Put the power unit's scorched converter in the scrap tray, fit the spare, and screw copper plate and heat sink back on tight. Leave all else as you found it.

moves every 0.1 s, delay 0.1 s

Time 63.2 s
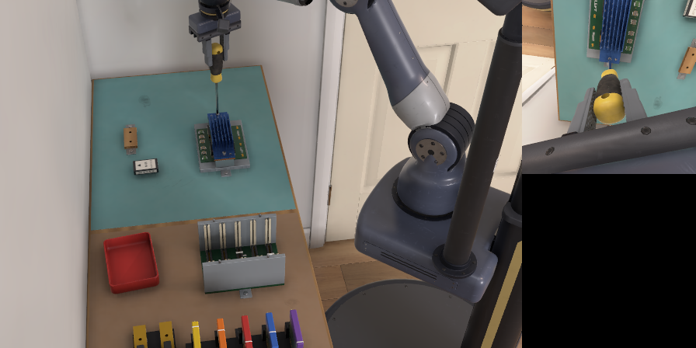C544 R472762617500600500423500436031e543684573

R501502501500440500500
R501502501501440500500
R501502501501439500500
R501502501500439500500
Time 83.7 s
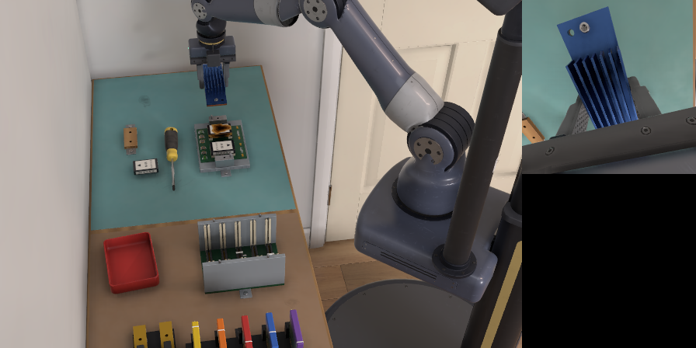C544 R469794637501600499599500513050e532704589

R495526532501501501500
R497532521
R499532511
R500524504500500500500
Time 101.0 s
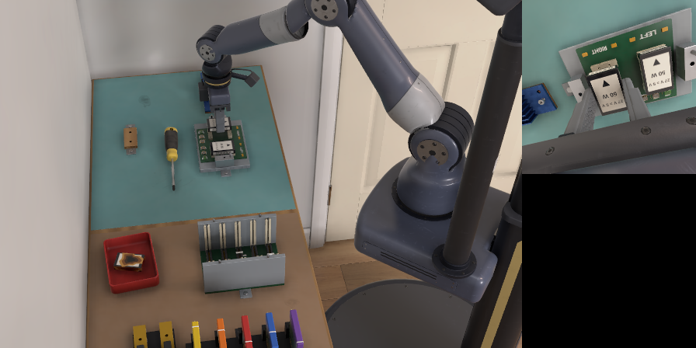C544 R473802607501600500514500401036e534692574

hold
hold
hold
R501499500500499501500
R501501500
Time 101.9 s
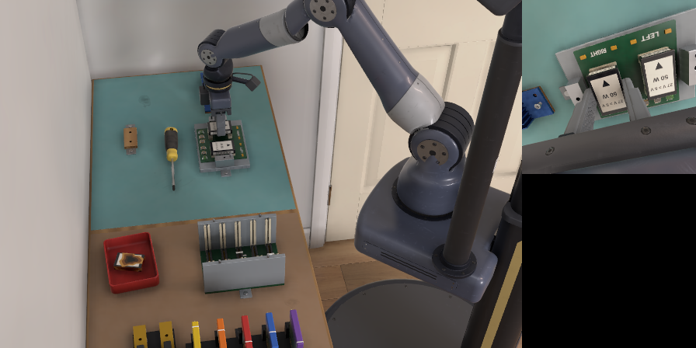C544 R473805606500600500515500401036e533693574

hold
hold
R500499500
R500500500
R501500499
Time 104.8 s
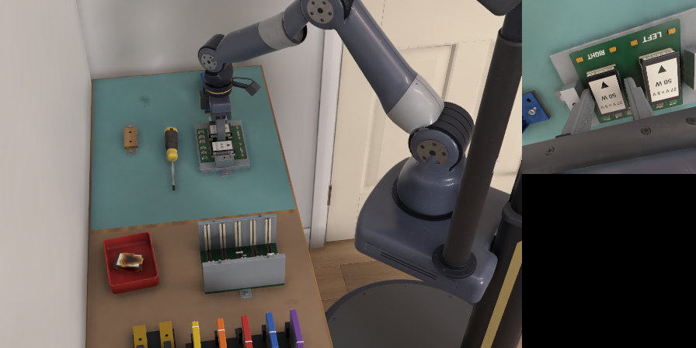C544 R473808606500600500514500401041e532694575

R499480504504497507500
R497475512507489510525
R495478526510478511500
R493484535511469508500
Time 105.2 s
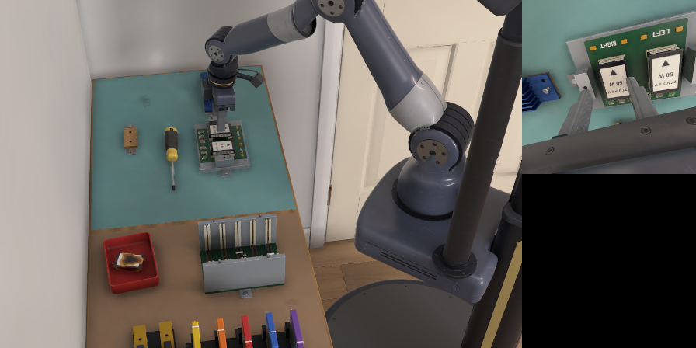C544 R472800610489599507526510404051e537689573

R493488538510465503500
R494492539510464499500
R495494539510464497500
R495494539509464495500
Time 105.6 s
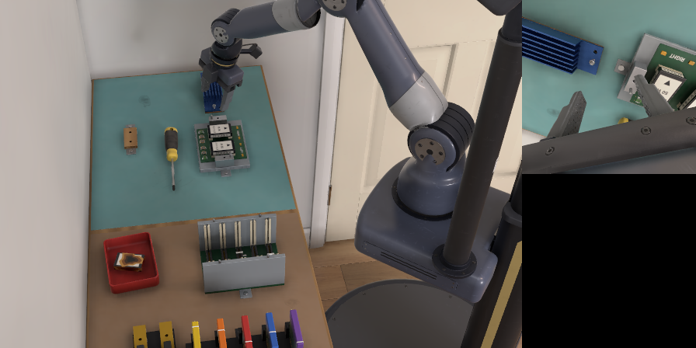C544 R469796627480597513570523432066e539690578

R495495538508464494500
R495496538506464492500
R496497536504464491500
R498499532499468489500
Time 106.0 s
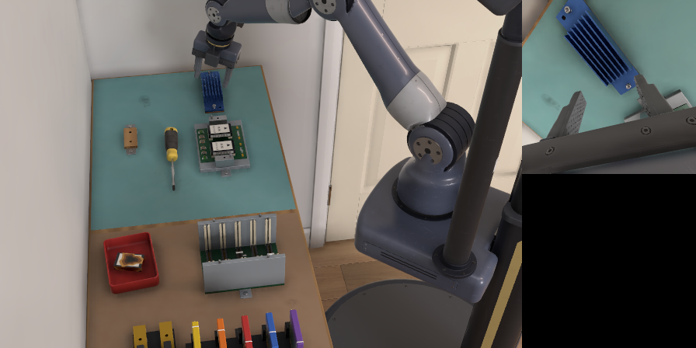C544 R467794644484598512596518480066e537697587

R500501523494475486500
R501501513492484487500
R501500505495492493500
hold
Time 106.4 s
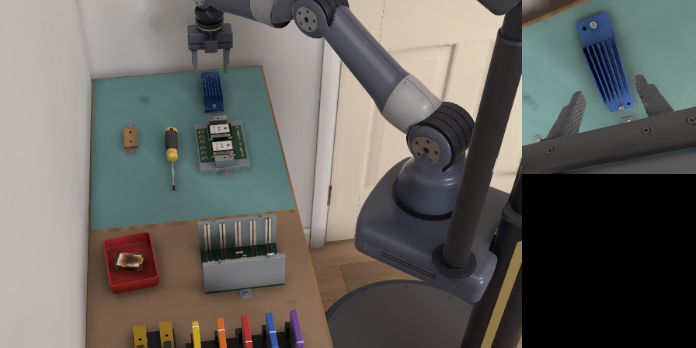C544 R467795652500600500599500512066e530714597

hold
hold
hold
R501513500
R501526500
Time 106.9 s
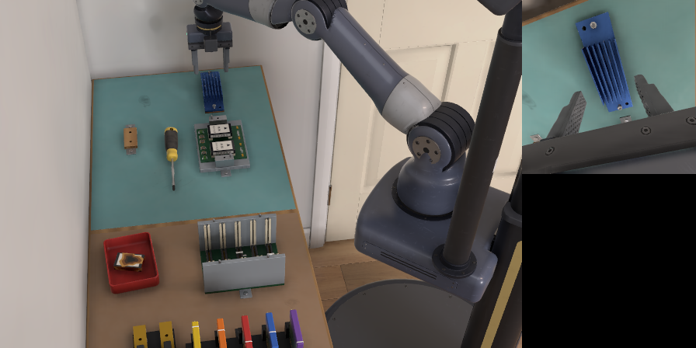C544 R467795652500600499599500513066e529716598

R500528500
R500520500
R501516500
R501515500
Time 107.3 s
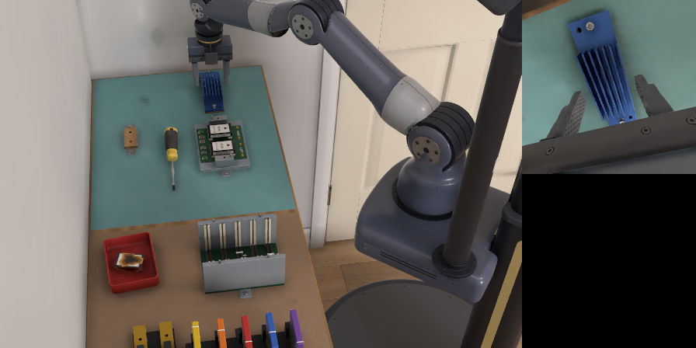C544 R467805652500600499599500513066e528720599

R501515500
R501513500
R501508500
hold
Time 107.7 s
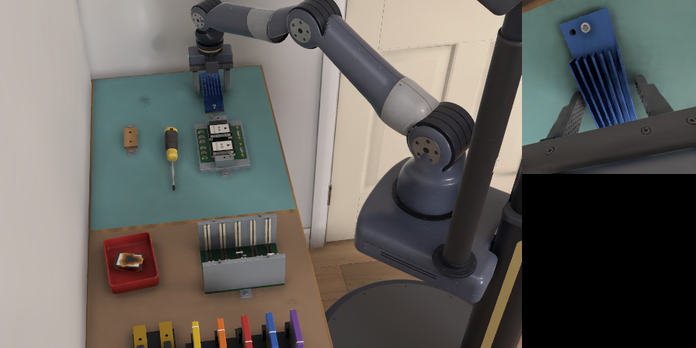C544 R467812652500600499599500513066e527723600

hold
R500499499501500500460
R500499499501500500460
R501499499500500500460
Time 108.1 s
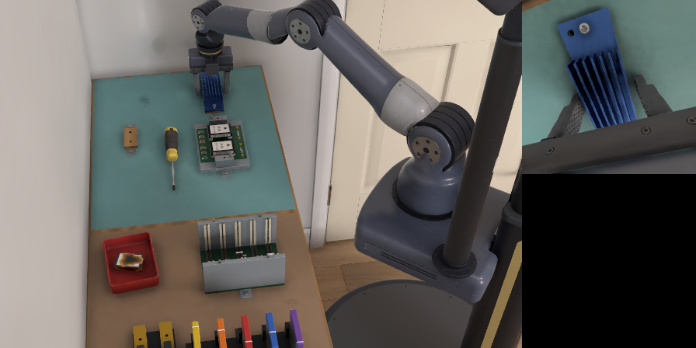C544 R467813652500600500599500513060e527723600

R501499500500500500460
R501499500500500501490
R501499500500500501490
R501499500500500500490
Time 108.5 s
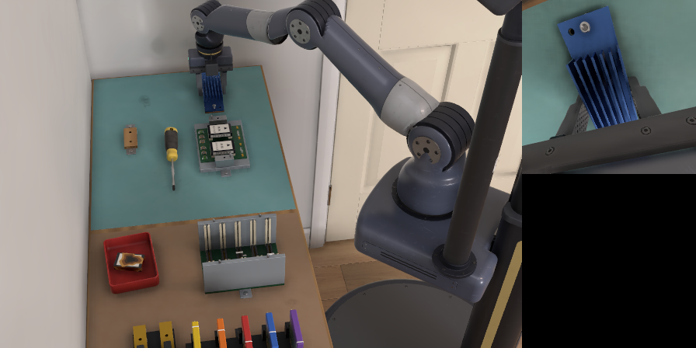C544 R467813652500600500599500513050e527723600

hold
hold
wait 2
R501479496
R503460490
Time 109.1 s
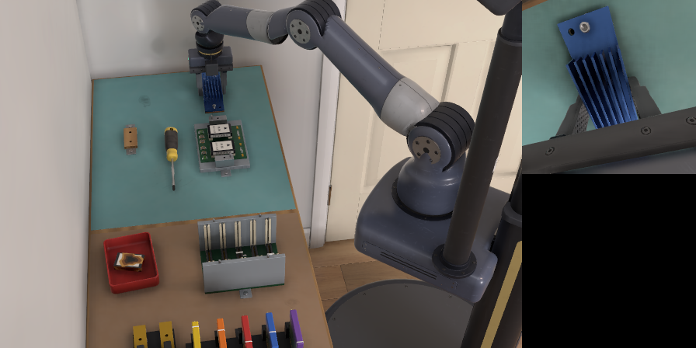C544 R467813652500600500599500513050e527723600

R504451479
R506458469
R507468459
R508479454
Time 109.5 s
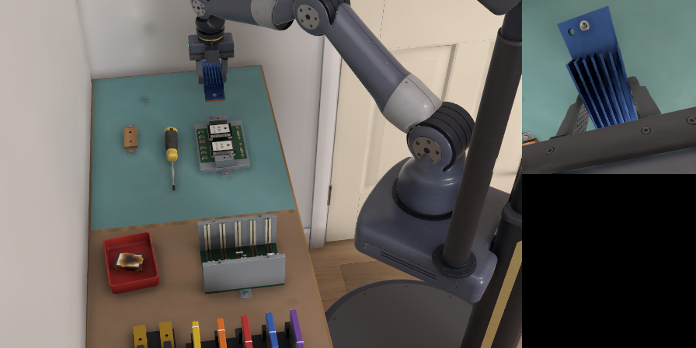C544 R468796644500600500599500513050e531708593

R508488450499499500500
R509494450
R509499449
R509502449
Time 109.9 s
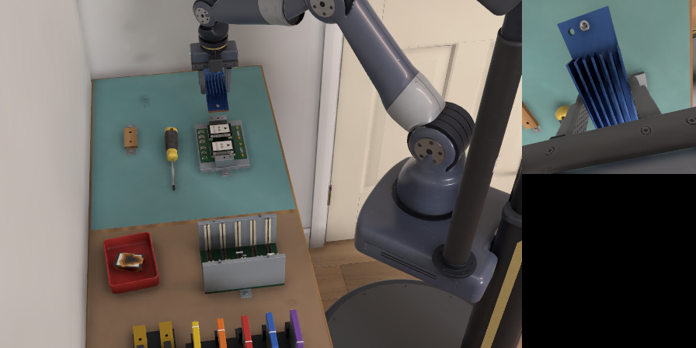C544 R471791623500600500599500514050e535694580

R509508451
R508514455500499500500
R505519470
R503520485
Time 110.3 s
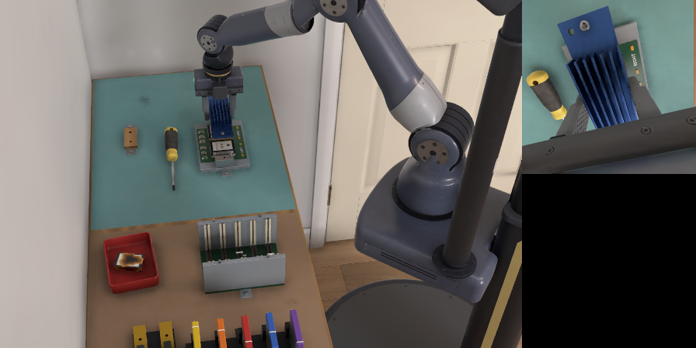C544 R474795602500600500599500514050e537688570

R502513495
hold
R501500501
R501503501
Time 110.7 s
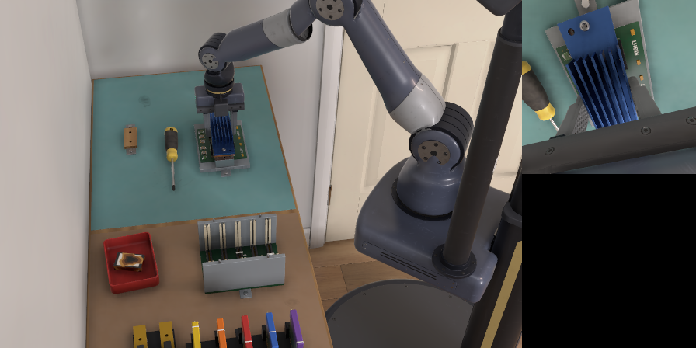C544 R474801598500600500599500514050e535689570

hold
hold
hold
R501499500500500500507
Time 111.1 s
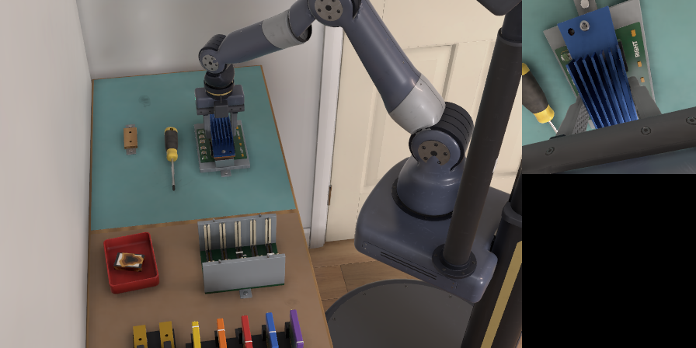C544 R474802598500600500599500514050e535690570

R501500500
R501500500
R502499500
R501500500
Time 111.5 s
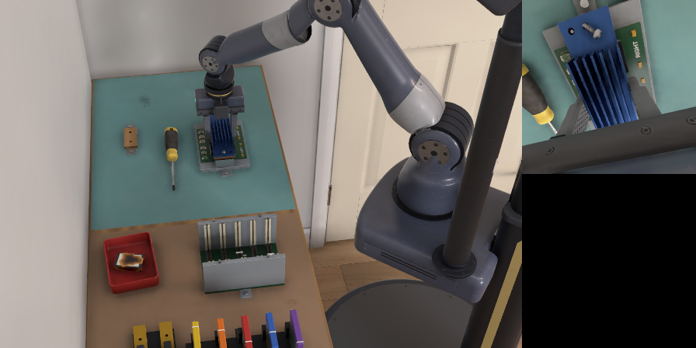C544 R474803598500600500599500514050e534690570

R501500500
R501500500
hold
hold
R502501500500500500516
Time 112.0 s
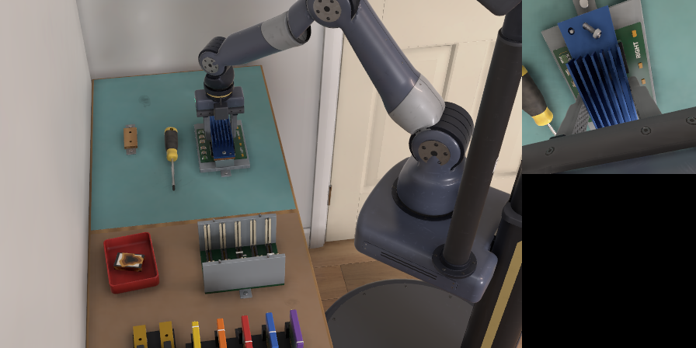C544 R474804598500600500599500514050e534690570

hold
R501500499
hold
R501493500
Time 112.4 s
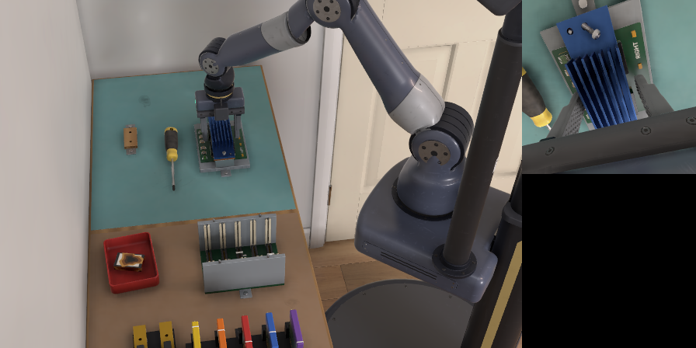C544 R474804598500600501599500514066e534690570

R501482500
R501472503
R500466507
R500467511
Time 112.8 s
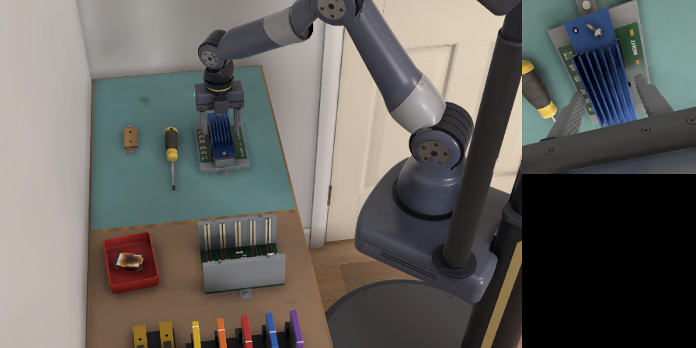C544 R474798599500600500599500514066e536688569

R500471512
R500480510
R500491505
hold
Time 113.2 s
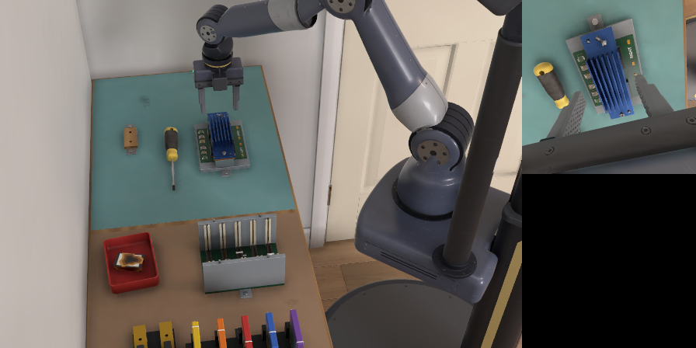C544 R473786603500600500599500514066e540685569

R501499500
R501499500
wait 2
R498505515500501500462
R496511530
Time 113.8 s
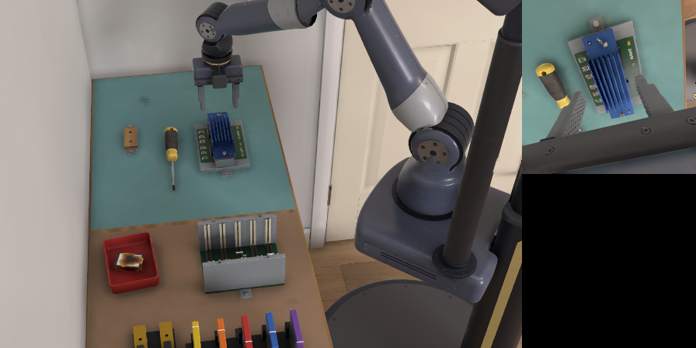C544 R473785604500600500599500514066e540685569

R496517532499501500500
R497519526500501501500
R498513515
R500504505
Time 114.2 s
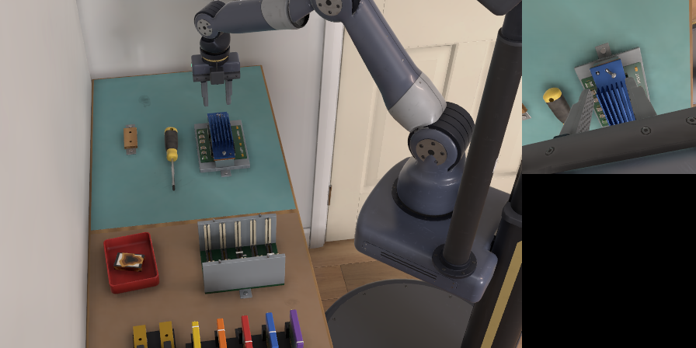C544 R472792616500600500599500513039e536692577

R501500499500500500500
R501499499
hold
hold
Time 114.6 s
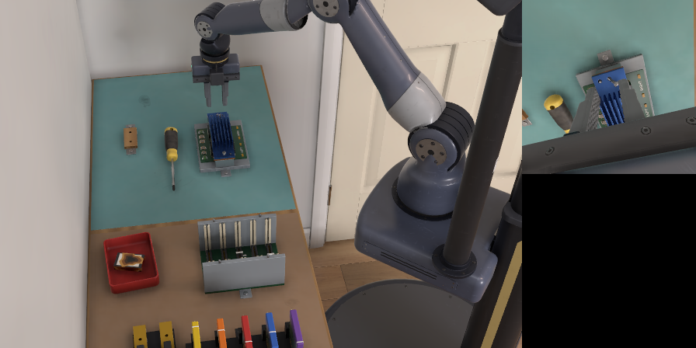C544 R471793617500600500599500513028e535693578

R501499500500505500486
R501499500500511500500
R502500499500515500500
R502500499500520500500
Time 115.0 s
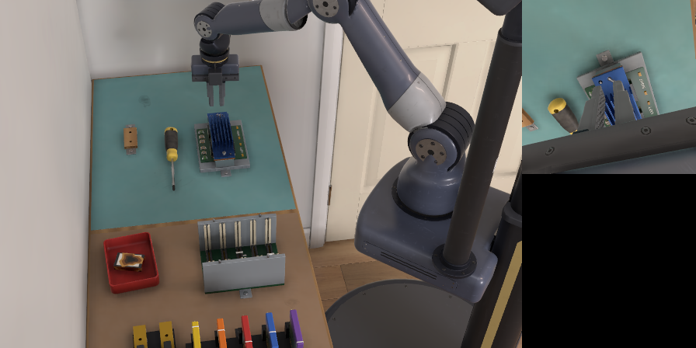C544 R471793617500600500600500502014e535693578

R501500499500531500500
R501500500500541500500
R502501500499547500500
R502501499499549500500
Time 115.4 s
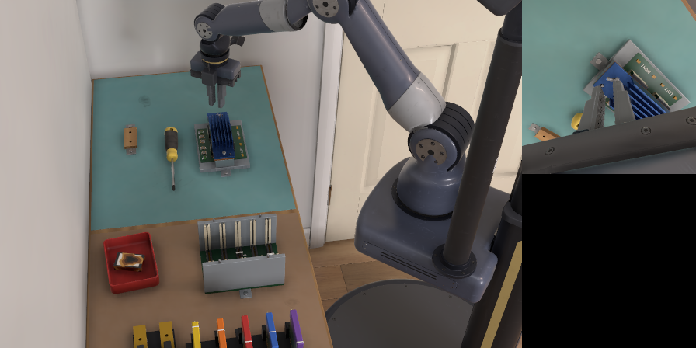C544 R472794617500600500589500454014e535693578

R502501499500549500500
R502500499500549500500
R502500500500550500500
R502500500500549500500
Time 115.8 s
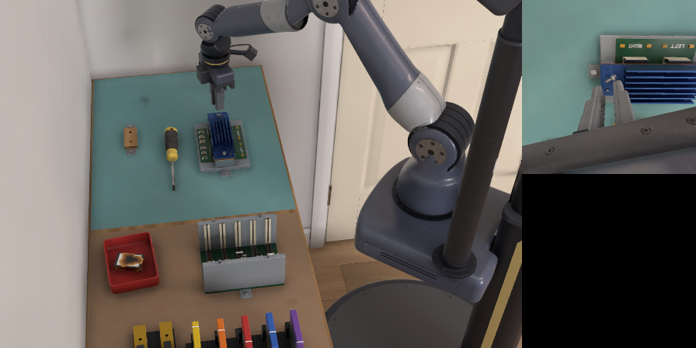C544 R472794616500600500534500406014e535693578

R502501499499548501500
R501501499499548501500
R502500500500542500500
R502500499500534499500
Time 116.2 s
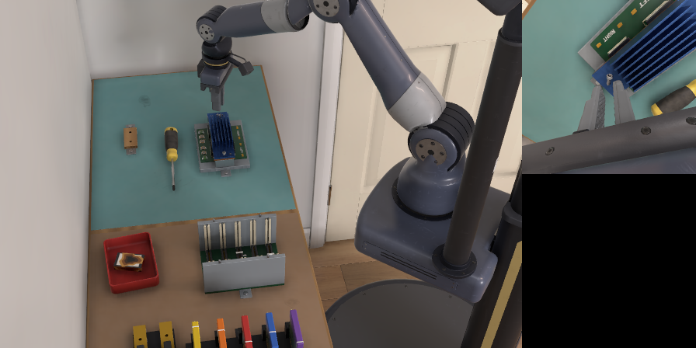C544 R472795616500600500464500407014e535693578

R502500499500523500500
R501500500500514500500
R501499500500510500500
R501500500499508500500
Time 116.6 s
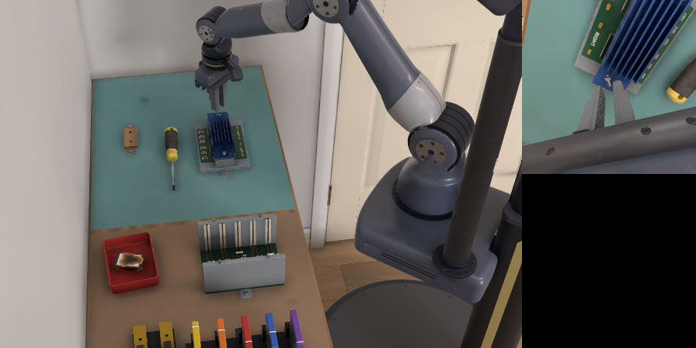C544 R472795616500600500437500422014e535693578

hold
R501499500500501501500
hold
R501499500500500500500
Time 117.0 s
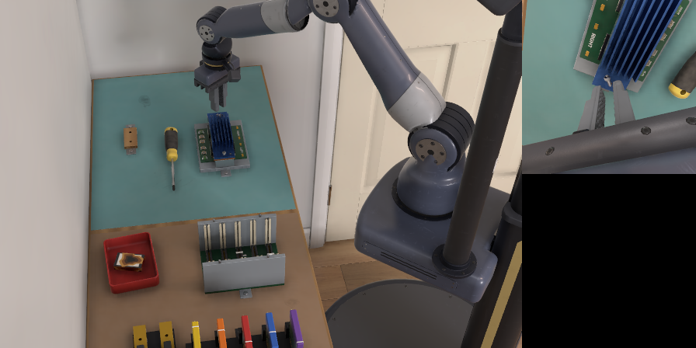C544 R472795616499600500432500426014e535693578

hold
hold
R502503499500499500500
R502507499
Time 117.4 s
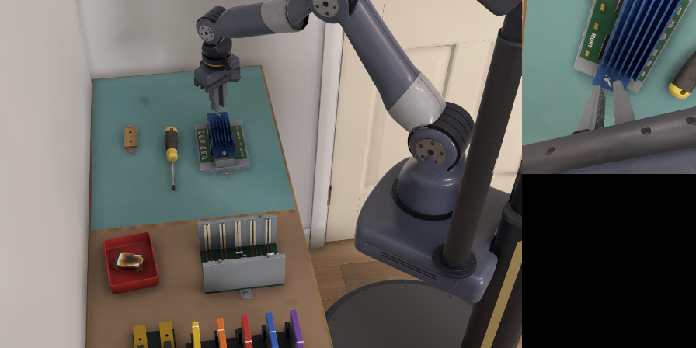C544 R472796616500600500433500426014e535693578

R501510500500499500500
R501510500
R501509500
R501508500
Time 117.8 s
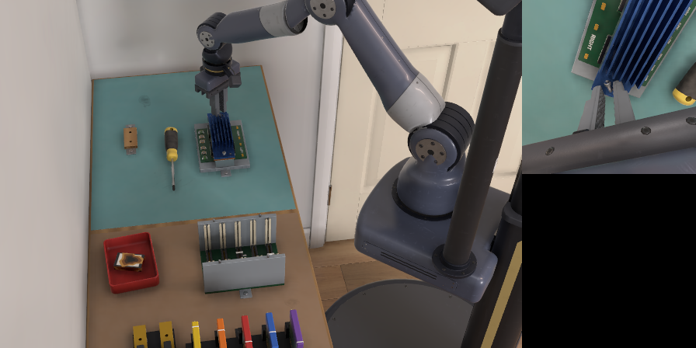C544 R473800616500600500433500425014e534694578

R501506500
R501504500
hold
hold
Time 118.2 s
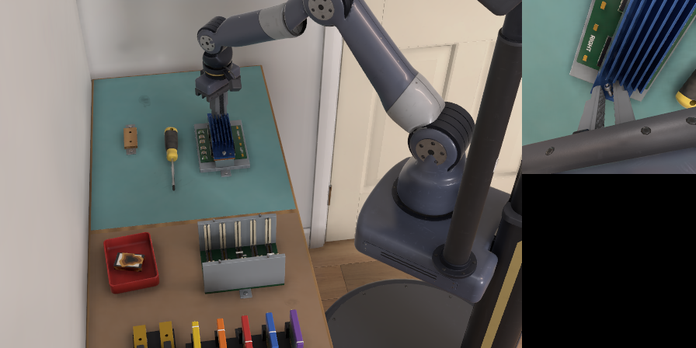C544 R473802616500600500433500425014e533695579

R501500500
R501499500500500500497
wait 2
R501499500500500501497
hold
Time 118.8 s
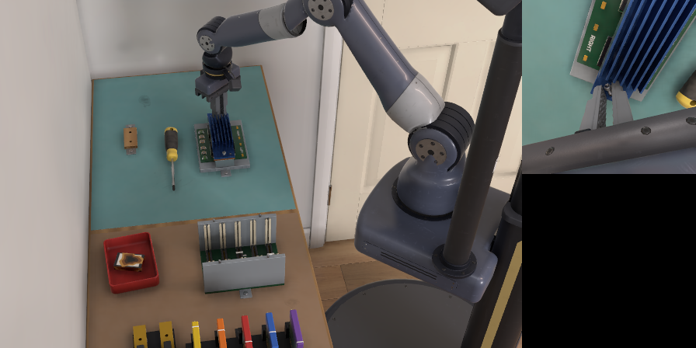C544 R473802616500600500433500425011e533695579

hold
hold
R501499500500500500497
hold
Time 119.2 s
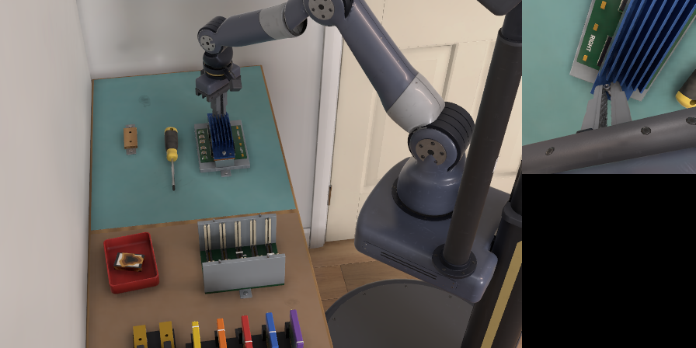C544 R473802616500600500433500425008e533695579

hold
R501499500500492500500
R501499500500484500500
R501499501501481500500
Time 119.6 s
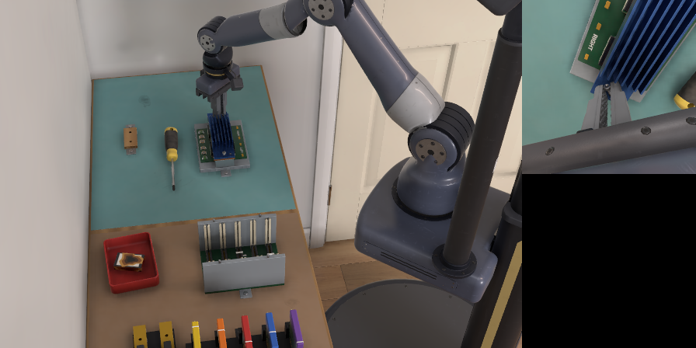C544 R473802616500600500440500420008e533695579

R501499501501480500500
R501499501500481500500
R501499501500481500500
R501499501500481500500
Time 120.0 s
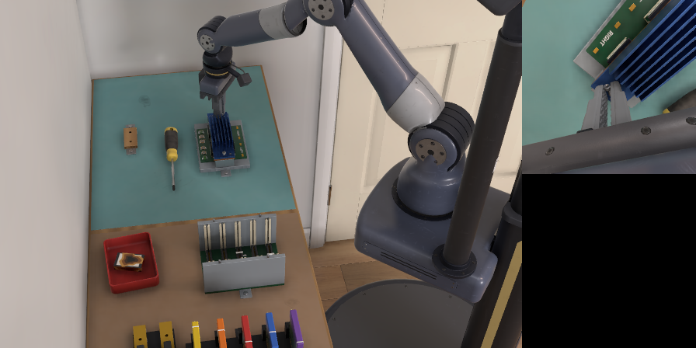C544 R473802617500600500465500406008e533695579

R501499500500481500500
R501499501500480500500
R501499501500481500500
R501500501500482500500
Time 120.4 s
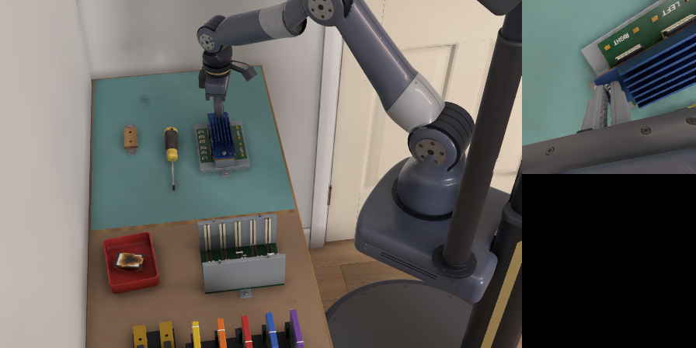C544 R473802617500600500494500400008e533695579

R501500500500483501507
R501500500500489501500
hold
hold
